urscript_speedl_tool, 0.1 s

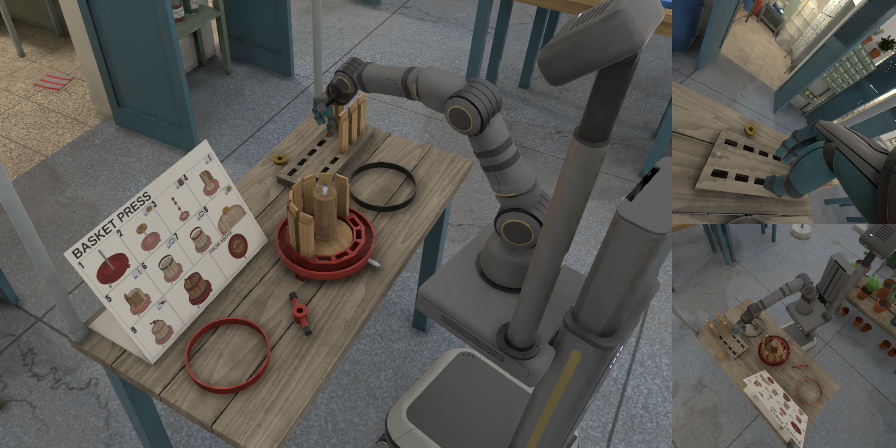R -31 895 1267, 1 100 -1, -53 1 85, 27, tips 12 20 105, 18 59 105, 3 59 106. Base. Camera 1108, 0 70 71, 100 0 0

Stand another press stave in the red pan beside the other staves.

speedl(in_tool([-0.200, 0.113, 0.002, 0.07, 0.03, -0.77]), a=5)
rq_move(170)
set_thumb([0.000, 0.000, 0.000])
set_index([0.000, 0.000, 0.000])
set_middle([0.000, 0.000, 0.000])
set_base([0.000, 0.000, 0.00])
